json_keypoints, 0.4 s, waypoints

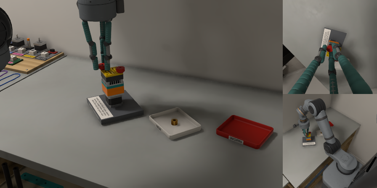R 578 -32 144, -1 -1 -100, 95 30 -1, 23. Base. Camera -217 -584 535, 78 42 -46, 46 -89 -3
{"arm": {"points": [578.7, -31.4, 263.6, 557.2, -38.8, 143.8, 598.5, -25.9, 143.4]}, "base": [0.0, 0.0, 0.000]}

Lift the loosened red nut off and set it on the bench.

{"arm": {"points": [578.8, -31.6, 263.4, 572.7, -48.9, 143.5, 583.1, -15.7, 143.3]}, "base": [0.0, -0.3, 0.000]}
